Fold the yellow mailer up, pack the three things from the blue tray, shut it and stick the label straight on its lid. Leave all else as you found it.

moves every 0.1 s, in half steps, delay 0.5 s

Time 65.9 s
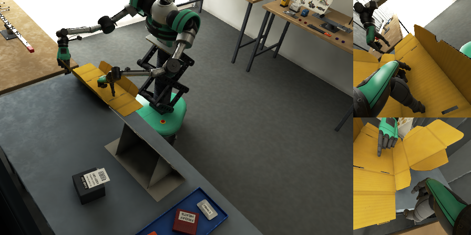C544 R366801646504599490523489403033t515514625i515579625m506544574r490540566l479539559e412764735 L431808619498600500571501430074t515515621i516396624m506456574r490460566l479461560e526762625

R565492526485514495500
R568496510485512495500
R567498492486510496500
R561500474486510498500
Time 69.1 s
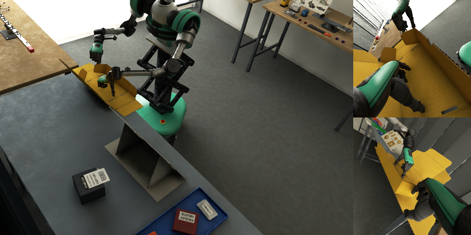C544 R409800667501592461504461408032t515514625i515578625m506544574r490540566l479539559e443792780 L431808619498600500571501430074t515515622i515396624m506456574r490460566l479461560e526762625

R486500507506512501500
R457500525503532499500
R448500530501538498500i501500499
R455504533498538499500
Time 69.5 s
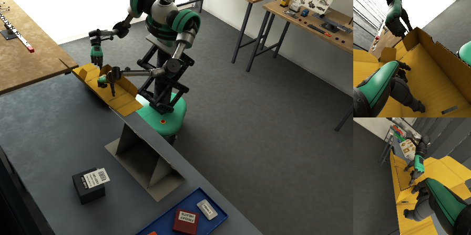C544 R416798657509596473530471409032t515514625i515579626m506544574r490540566l479539559e431788764 L431808619499600500571501430074t515515622i515396624m506456574r490460566l479461560e526762625

R472506540496536500500
R487510551490536502500
R499512558488536503500e576516572
R504514561486536503500e589512571
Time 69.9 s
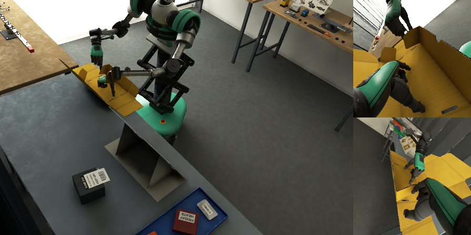C544 R412798661505597475519474405033t515514625i515580626m506544574r490540566l479539559e431788766 L431808619499600500571501430074t515515621i515396624m506456574r490460566l479461560e526762625

R507514560488534503500i499499500e598506566
R507514560488534503500e605500559
R507514560488534503500
R504512545490526502500
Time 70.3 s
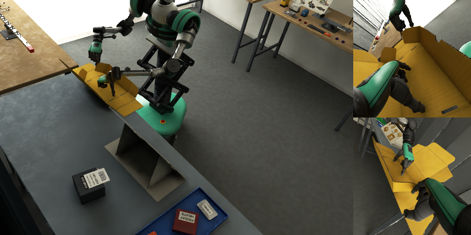C544 R407799670498595469494469405033t515514625i516580625m506544574r490540566l479539559e437790777 L431808619499600500571501430074t515515621i515396624m506456574r490460566l479461560e526762625

R499506522496514500500
hold
hold
hold
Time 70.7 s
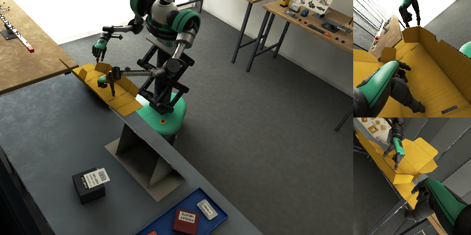C544 R409801684486591460470458414032t515514625i515579625m506544574r490540566l479539559e463791794 L431808619499600500571501430074t515515621i515396624m506456574r490460566l479461560e526762625

hold
hold
hold
hold
